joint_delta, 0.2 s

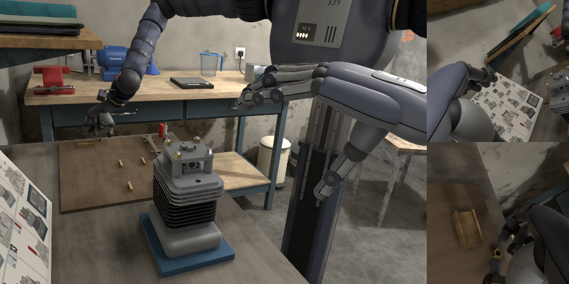R joints 59 84 -106 102 28 -58 124, 361 -571 886, 0 0 -100, 34 -94 0, 12, tips 18 28 106, 18 66 108, 6 43 74, -10 40 66, -21 39 59. L joints 52 36 -27 64 120 -87 -74, 594 196 1166, 3 -65 -76, -4 76 -65, 96, tips 15 12 123, 21 -106 124, 4 -107 125, -13 -107 121, -28 -103 103. Torso joints 837. Base. Camera 895 335 1286, -72 -58 -36, -65 76 7

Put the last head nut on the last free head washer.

R489495495484491518508499t500500500i500500500m499500500r500500499l500500500 L500500500501500500500500t500499501i500500500m500501500l500498500 B500500500
